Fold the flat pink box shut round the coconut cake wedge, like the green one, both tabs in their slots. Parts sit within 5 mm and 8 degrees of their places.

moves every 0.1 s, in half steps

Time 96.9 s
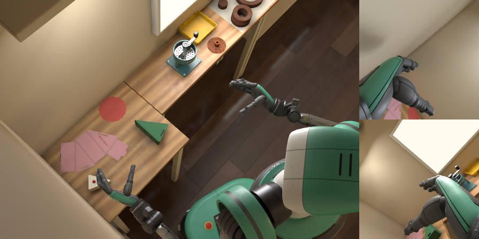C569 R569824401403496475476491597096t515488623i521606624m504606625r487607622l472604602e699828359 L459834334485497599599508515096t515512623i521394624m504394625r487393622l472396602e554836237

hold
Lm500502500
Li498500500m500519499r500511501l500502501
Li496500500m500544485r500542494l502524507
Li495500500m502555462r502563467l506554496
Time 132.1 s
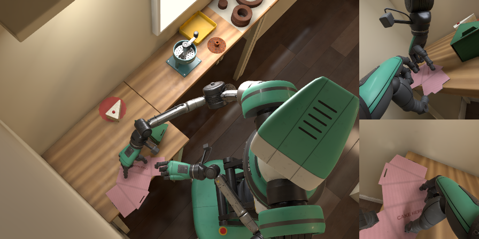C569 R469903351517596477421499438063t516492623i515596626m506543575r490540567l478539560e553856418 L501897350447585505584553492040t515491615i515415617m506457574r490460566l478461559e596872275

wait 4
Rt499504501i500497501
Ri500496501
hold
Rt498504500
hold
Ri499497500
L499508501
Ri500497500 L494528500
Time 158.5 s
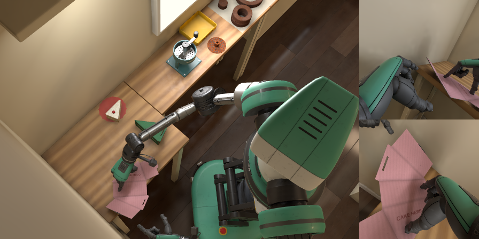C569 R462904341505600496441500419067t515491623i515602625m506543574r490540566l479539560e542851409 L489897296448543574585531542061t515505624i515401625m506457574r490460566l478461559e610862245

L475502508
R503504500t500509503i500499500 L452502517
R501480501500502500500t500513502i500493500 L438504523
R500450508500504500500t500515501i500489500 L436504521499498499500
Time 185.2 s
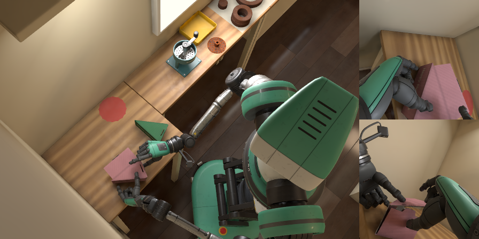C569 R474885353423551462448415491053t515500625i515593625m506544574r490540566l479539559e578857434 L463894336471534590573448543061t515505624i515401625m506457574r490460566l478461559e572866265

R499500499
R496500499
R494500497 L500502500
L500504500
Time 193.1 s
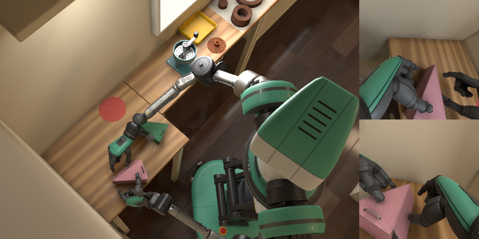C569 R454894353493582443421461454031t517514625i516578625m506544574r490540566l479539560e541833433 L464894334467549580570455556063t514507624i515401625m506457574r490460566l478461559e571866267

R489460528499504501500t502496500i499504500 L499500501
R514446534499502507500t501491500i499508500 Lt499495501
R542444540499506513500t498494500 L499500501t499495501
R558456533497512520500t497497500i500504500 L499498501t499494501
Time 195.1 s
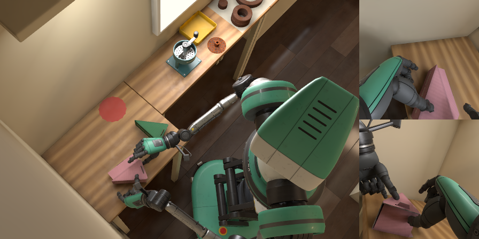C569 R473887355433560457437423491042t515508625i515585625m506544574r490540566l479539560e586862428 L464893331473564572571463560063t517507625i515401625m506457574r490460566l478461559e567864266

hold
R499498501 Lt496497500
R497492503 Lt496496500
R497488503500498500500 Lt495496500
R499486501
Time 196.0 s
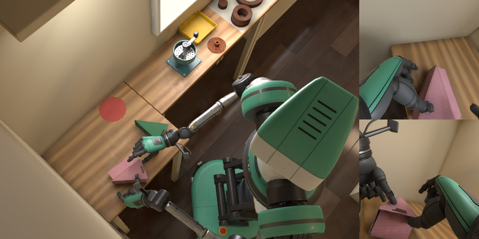C569 R472883355433560456437423490044t514506624i515585625m506544574r490540566l479539560e586861430 L464893332473564572571463560063t517507624i515401625m506457574r490460566l478461559e567864266

Rt501503500
Rt501503500 Lt494494501
Rt501503500 Lt493494501
Rt501503500
R499498499t501503500 L501506499t493493501
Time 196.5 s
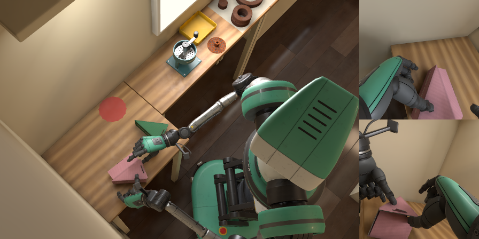C569 R472883356433560456437423490042t515507624i515585625m506544574r490540566l479539560e586861430 L464893332473564572571463560063t516507624i515401625m506457574r490460566l478461559e567864266

Rt501503500 L501506496t493493500
R499496499t501503500 Lt493493500
R500498497 L500508494t492493500
R499498496t500503500 L501506493
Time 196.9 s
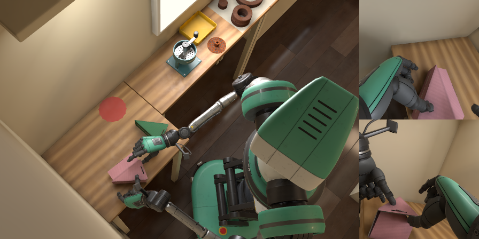C569 R472882355433560456437423490041t516508624i515585625m506544574r490540566l479539560e586861430 L464893331473563572571463560063t516507624i515401625m506457574r490460566l478461559e567864266

hold
L501508496
L500508497t492493501
hold
Lt491492501
hold
R500502500t499502499
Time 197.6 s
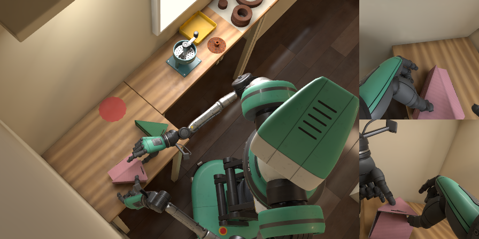C569 R472882355433560456437423490041t516509624i515585625m506544574r490540566l479539560e585861430 L464893330473563572571462560062t516506624i515401625m506457574r490460566l478461559e567864265

R500504500
R500504500t499502500 Lt491492500
R506504506501498499500i500495500
R520502514503496494500t500500501
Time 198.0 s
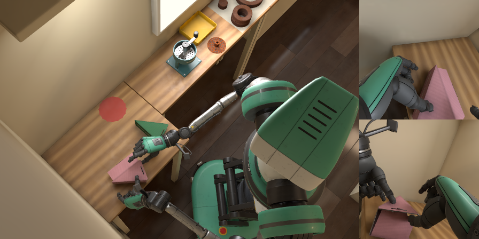C569 R473883356434561456437423489038t515510624i515583625m506544574r490540566l479539560e586861430 L464893331473563572571462560062t516506624i515401625m506457574r490460566l478461559e567864265

R523498523501488487500i500495500
R506490528503476475500t500503500e443414593
R484488533503466466500t501513499i501489499m500500498r500500498l500500498e400378603 Lt490492501
R460494531504468465500t500503500i500498500m499500500r500501500l501500500e390380574
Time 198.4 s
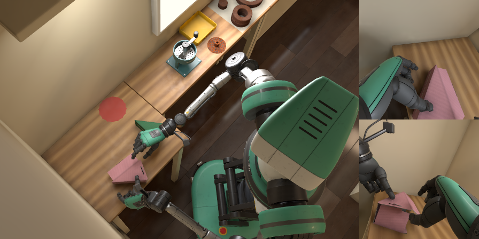C569 R474882361454571447427436476027t515517624i515575625m506544573r490540565l478539559e576846445 L464892331473563572571463560062t515506624i515401625m506457574r490460566l478461559e567864265

R446502520504472467500t500503500i500496500m500500501r500501500
R438504506503478475500t500498500i500504500m500500501r500500501l500500501
R435510497501482479500i500502500 Lt491491500
R434518484501484482500
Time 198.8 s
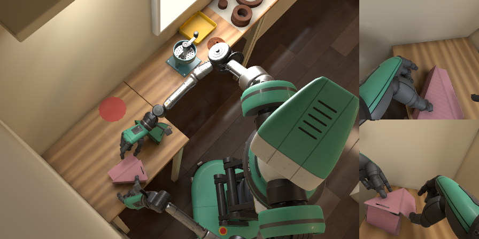C569 R463884361476578443422449464029t515516624i515577625m506543574r490540566l478539560e557832447 L464892331473563572571462560061t515506625i515401625m506457574r490460566l478461559e567864265

R431518479504486484500
R432520477503486486500
R431520479503486486500
R445518482501488487500
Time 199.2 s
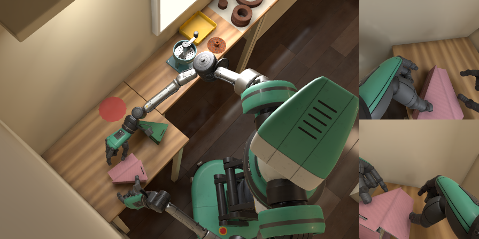C569 R449888357490581442421458455030t515516624i515577625m506544574r490540566l478539560e542830436 L464892331473563572571462560062t515506624i515401625m506457574r490460566l478461559e567864265

R469508489
hold
hold
hold
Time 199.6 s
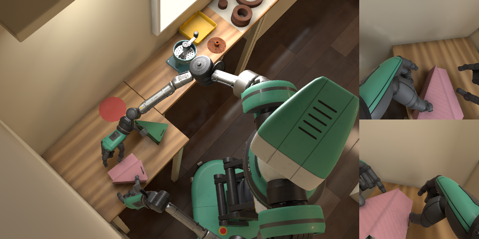C569 R447889356493581442421460454030t515516624i515577625m506544574r490540566l478539560e538830431 L464892331473563572571462560061t515505624i515401625m506457574r490460566l478461559e567864265

R506506497501502499500 Lt492491500
R513514493
R517518489500502500500
R517518489 Lt492491501
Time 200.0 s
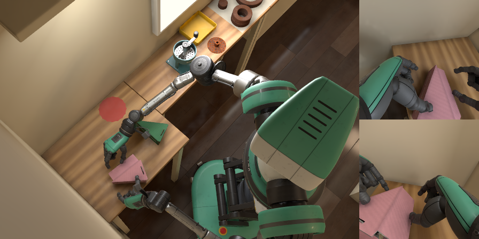C569 R450891354492581442420460455029t515516624i515577625m506544574r490540566l478539560e539831432 L464892331473563572571462560062t515506624i515401625m506457574r490460566l478461559e567864265

R518518487
R518514487
R520512486 Lt492491501
R520508486t500499501
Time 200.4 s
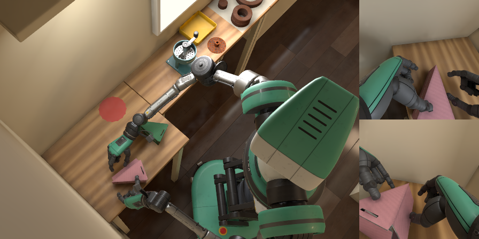C569 R454894352492581443420460455028t515517624i515577625m506544574r490540566l478539560e540833433 L464892331473563572571462560062t515506624i515401625m506457574r490460566l478461559e567864265

R517506486
R513502487t501498501
R510500487
R506500489
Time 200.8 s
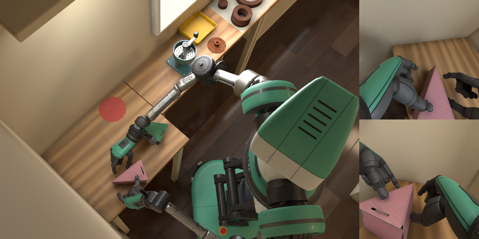C569 R456895350492582443420460455028t512517625i515577625m506544574r490540566l478539560e541833433 L464892331473563572571462559062t515506624i515401625m506457574r490460566l478461559e567864265

R504500493t503497500
R503500494t505497500
hold
Rt506497500
Rt507497500
hold
Rt508497500 L500510500
R501502496t508497501 L500510503
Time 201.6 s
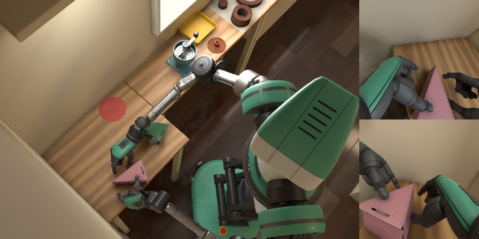C569 R456895349492582443420460454029t513516624i515577625m506544574r490540566l478539560e541833433 L464892331473563573571462559062t514506624i515401625m506457574r490460566l478461559e567864265

R501504496t509497501 Lt493490501
L501510504
R503506494 L500510506
hold
R504506493t508497500 L500512506t495491501
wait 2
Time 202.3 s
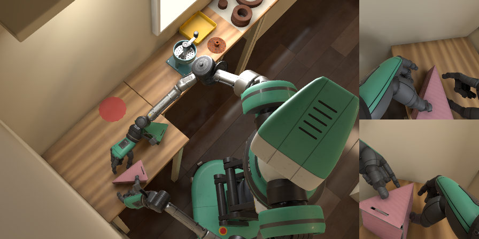C569 R456895350492582443420460454029t515517624i515577625m506544574r490540566l478539560e541833433 L464892331473563573571462559061t513505624i515401625m506457574r490460566l478461559e567863265

R501504493t508496501 L501512501t496491501
L501512499t497491501
R501502496 L501512496
R501502496t508496501 L501510496t496492501
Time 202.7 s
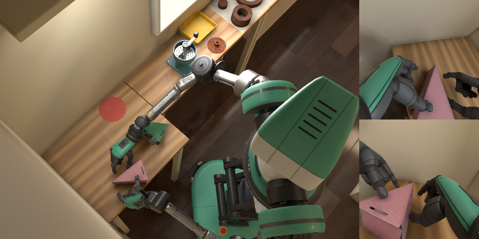C569 R456895350492582443420460454029t516517624i515577625m506544574r490540566l478539560e541833433 L464893331474563573571462559062t515506624i515401625m506457574r490460566l478461559e567864265

R500500497
R500500497
R499500499t506495500
hold
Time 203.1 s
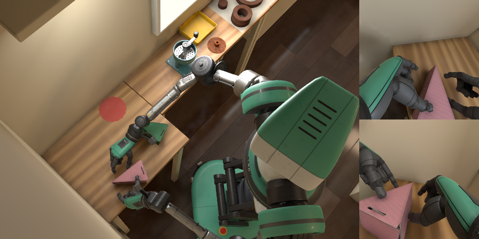C569 R455895350492582443420460454030t518515625i515577625m506544574r490540566l478539560e541833433 L464893330473563572571462559062t515506624i515401625m506457574r490460566l478461559e567864265

Rt504496500
hold
Rt503497500
hold
R501500499t502497500
R500500500
R497500503t501497500
Rt501498500
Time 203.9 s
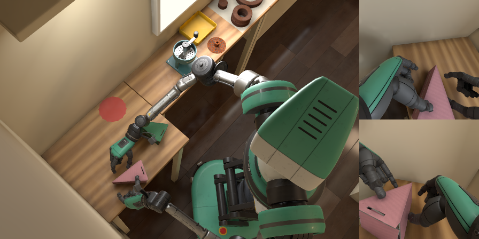C569 R455895351492581443420460455032t518514625i515577625m506544574r490540566l478539560e541833433 L464893330473563572571462559062t515506624i515401625m506457574r490460566l478461559e567864265

Rt500499500 L499508499
hold
Rt499500500
hold
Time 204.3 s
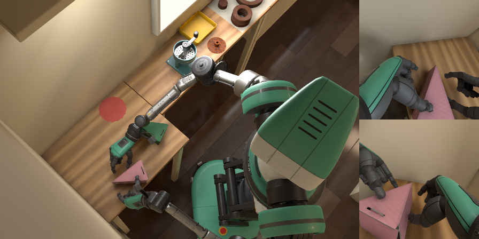C569 R455895351492581442420460455032t516514624i515577625m506544574r490540566l478539560e541833433 L464893330473564572571462559062t515506624i515401625m506457574r490460566l478461559e567864265

Rt500501500
Rt500501500
hold
Rt500501500
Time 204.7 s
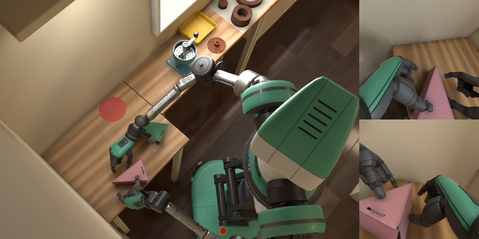C569 R455895351492581442420460455031t515514624i515577625m506544574r490540566l478539560e541833433 L464893330473564572571463559062t515506624i515401625m506457574r490460566l478461559e567864265

R501500496t500502500
Lt495490501
R501502496
R500502497 L500508500
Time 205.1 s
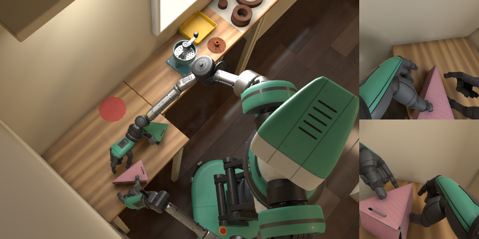C569 R456895350492581443420460455030t514516624i515577625m506544574r490540566l478539560e541833433 L464893331473564572571463559062t515506624i515401625m506457574r490460566l478461559e567864265

R500504497t501501500 L499508501
hold
R501502499
Rt502501500
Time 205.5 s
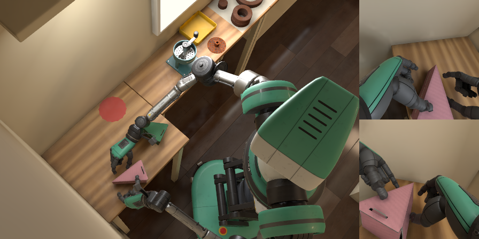C569 R456895350492581442420460455029t514516624i515577625m506544574r490540566l478539560e541833433 L464893331473564572571463559062t515506624i515401625m506457574r490460566l478461559e567864266

hold
hold
R500500497
R501500496t503500500
R503500494
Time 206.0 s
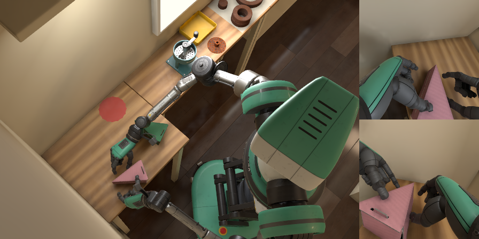C569 R456895350492581443420460455029t514517624i515577625m506544574r490540566l478539560e541833433 L464893331473564572571463559062t515506624i515401625m506457574r490460566l478461559e567864266

R503500494t503499500
hold
hold
R501502499 L499508501
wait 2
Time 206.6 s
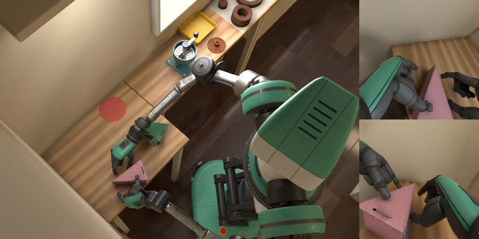C569 R457895349492581443420460455029t514516624i515577625m506544574r490540566l478539560e541833433 L464893331473563572571462559061t514505624i515401625m506457574r490460566l478461559e567864266

R500502497 L500508503
Rt504498500
hold
Rt504498501
Lt496492501
hold
R500504500t505498500
R499502501t505498500
R497502503
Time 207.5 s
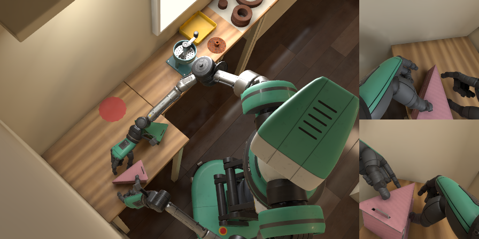C569 R456895349492582443420460454029t515516624i515577625m506544574r490540566l478539560e541833433 L464893331473563573571462559061t515505624i515401625m506457574r490460566l478461559e567864266

R497500503 L500508503
R497502503
L499508504t497492501
R500502500t502498500
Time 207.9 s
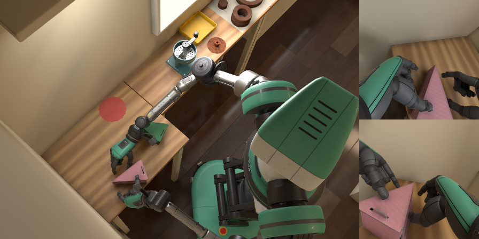C569 R456896350492581443420460455030t517516624i515577625m506544574r490540566l478539560e541834433 L464893331473563573571462559061t514505624i515401625m506457574r490460566l478461559e567864266

R503502497t501498500
R504502496t500499500
R504502496 Lt497493501
L500508503
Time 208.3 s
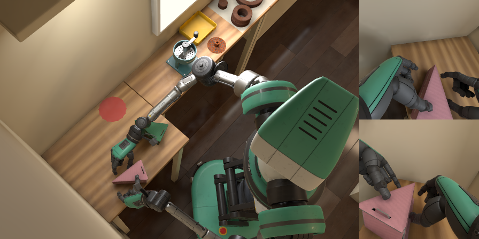C569 R456896349492581443420460455029t515516624i515577625m506544574r490540566l478539560e541833433 L464893331473563573571462559061t514505624i515401625m506457574r490460566l478461559e567864266

R501502496t502498501
Lt498493501
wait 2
R499502501
R497502503t503497500 Lt498494501
R494502506t503497500
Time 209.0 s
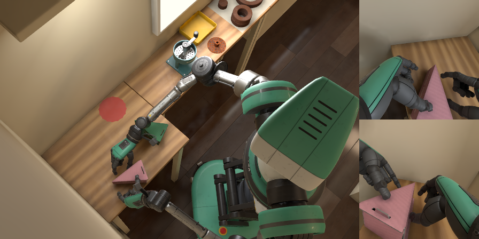C569 R456896349492582443420460454029t515516625i515577625m506544574r490540566l478539560e541833433 L464893331473564572571462559061t515505624i515401625m506457574r490460566l478461559e567864266

R494500506 L499508504
R496500504
hold
Lt498494501
Rt501500499
hold
Rt501501499
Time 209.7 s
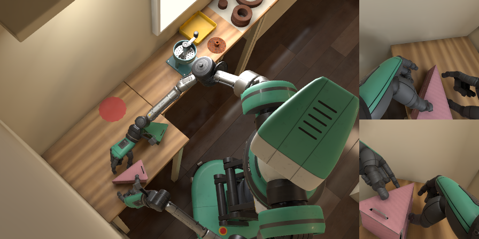C569 R456896350492581442420460455031t516514624i515577625m506544574r490540566l478539560e541834433 L464893332473564572571463559061t515505624i515401625m506457574r490460566l478461559e567864266

R501500499t500501500
R503500494t500502500
R503500494t500502501
hold
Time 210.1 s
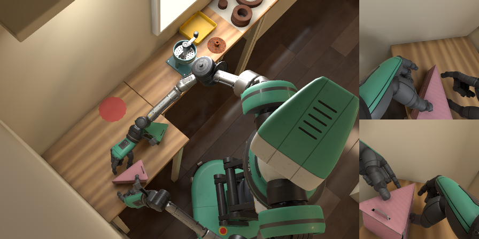C569 R456896349492582443420460455030t514516624i515577625m506544574r490540566l478539560e541833433 L464893332473564572571463559061t515505624i515401625m506457574r490460566l478461559e567864266

R501502496 Lt498493501
R501502496
Rt503500500
hold
Rt505499500
hold
R500500497 Lt499493501
hold
R501498496t506499500
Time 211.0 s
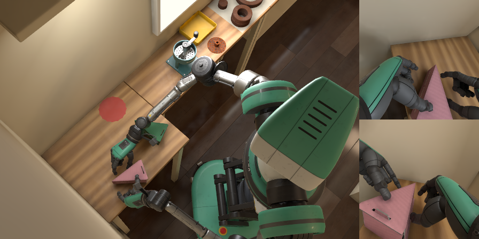C569 R456896349492582443420460454029t513516624i515577625m506544574r490540566l478539560e541833433 L464893332473564572571463559061t515505624i515401625m506457574r490460566l478461559e567864266

L499504501
hold
Rt506499501
Lt498493501
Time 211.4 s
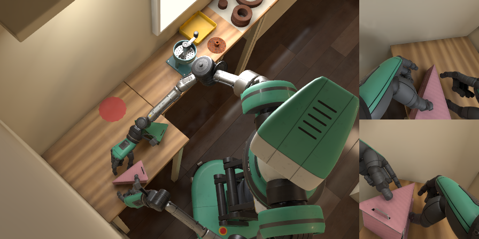C569 R456895349492581443420460455030t516516624i515577625m506544574r490540566l478539560e541833433 L464893332473564572571463559059t516504625i515401625m506457574r490460566l478461559e567864266

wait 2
Rt503500500 L501506501t497494501
Rt502500500
hold
R500502500 Lt496495501
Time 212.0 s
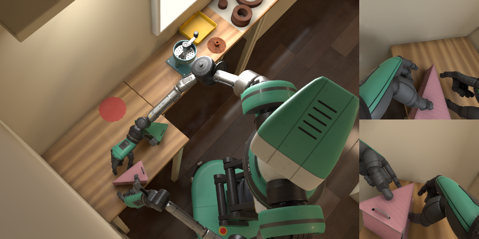C569 R457895349492581443420460455030t516516625i515577625m506544574r490540566l478539560e541833433 L464893332473564572571463560059t516503625i515401625m506457574r490460566l478461559e567864266

R500504500t502500500 L500508500t496495500
R500504497t501500500 Lt495496500
R501500496
R501498496 Lt495496500
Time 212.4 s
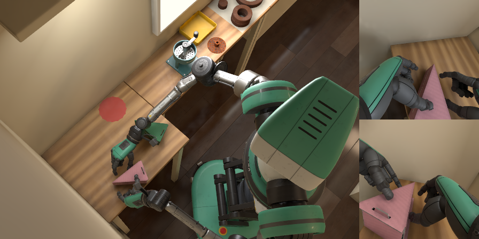C569 R457896349492581443420460454029t515516625i515577625m506544574r490540566l478539560e541833433 L464893332473564572571463560059t516503625i515401625m506457574r490460566l478461559e567864266

R503496497
R503496497 Lt494496500
R503496497
hold
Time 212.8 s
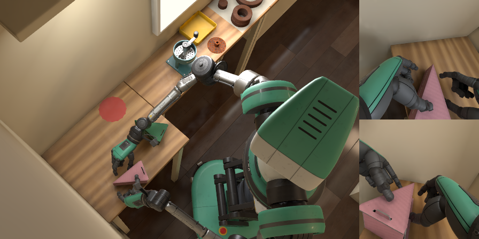C569 R457895348492581443420460455029t515516625i515577625m506544574r490540566l478539560e541833433 L464893332473564572571463560061t516505624i515401625m506457574r490460566l478461559e567864266

Lt495494501
hold
Rt502499499
Lt495493501
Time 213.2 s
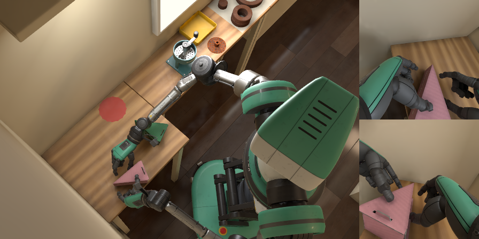C569 R457895348492581443420460455029t515516624i515577625m506544574r490540566l478539560e541833433 L464893332473564572571463559061t515505625i515401625m506457574r490460566l478461559e567864266

R500502500 L501508501503500503500
R499508501 L500512500513498504500
R497514503 L500518500523498506500
R499516501t502499501 L500520500527498507500e524508487
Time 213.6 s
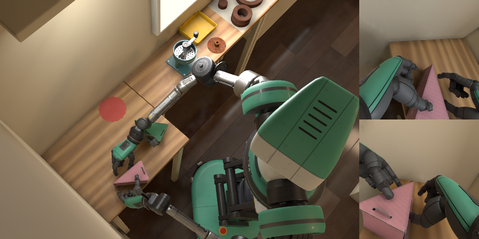C569 R457897348492581442420460454029t516516624i515577625m506544574r490540566l478539560e541834433 L464893332471554579572458555060t515504625i515401625m506457574r490460566l478461559e569865265

R497514500 L500518500524498507500
R500506497 L500514500514498503500
Lt495494501
R503496497
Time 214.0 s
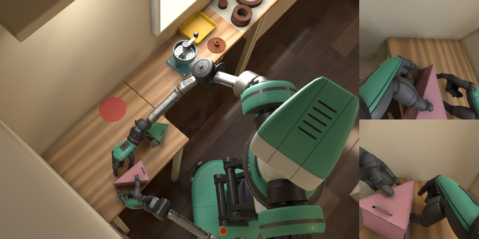C569 R457898348492581443420460455030t515516624i515577625m506544574r490540566l478539560e541835432 L464894332470546584572454551061t515505625i515401625m506457574r490460566l478461559e571865264

R503496497
R503494497 Lt495493500
hold
hold
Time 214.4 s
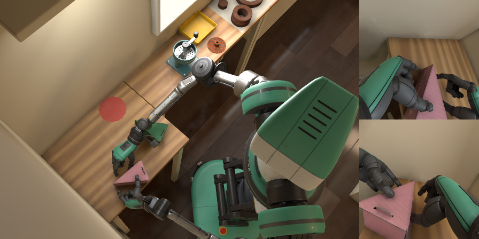C569 R457897348492582443420460455030t514516624i515577625m506544574r490540566l478539560e541834432 L464894332470546584572454551061t515505624i515401625m506457574r490460566l478461559e572865264

R500498497
Rt505500500 Lt494494501
hold
Lt494493501
R501498499
R503496497t506500500 Lt494492501
hold
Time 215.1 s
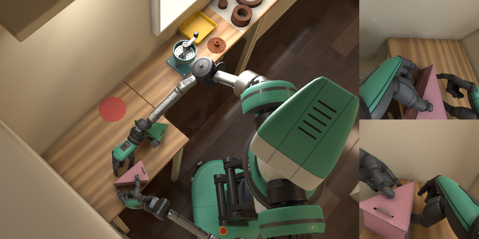C569 R457897348492582443420460454030t514516624i515577625m506544574r490540566l478539560e541834433 L464894332470546584572454551061t515505624i515401625m506457574r490460566l478461559e572865264

R501496496t506500501
hold
Rt506501501
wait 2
R501500499
L500510500
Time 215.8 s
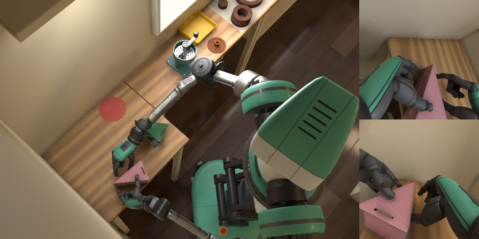C569 R457896348492582443420460454030t514516625i515577625m506544574r490540566l478539560e541834433 L464894332470545584572454551061t515505625i515401625m506457574r490460566l478461559e572865264

R500500500t507501499
L500510500
L500512500
R500500497
